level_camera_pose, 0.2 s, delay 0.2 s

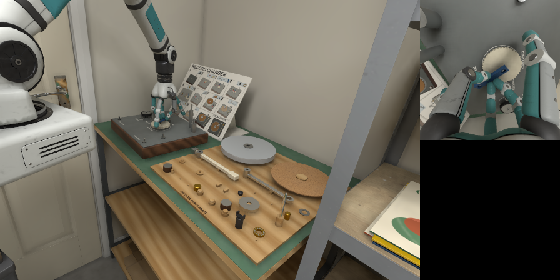R -164 350 981, 0 100 0, -88 0 47, 12, tips 0 -11 144, 89 -29 145, 7 14 146, -7 14 146, -94 -31 143. Base. Camera 436, 3 41 91, 100 -8 0
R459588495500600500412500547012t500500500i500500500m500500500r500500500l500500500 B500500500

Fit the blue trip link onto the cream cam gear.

R459588495500600500412500547015t500498500m500501500r499501500
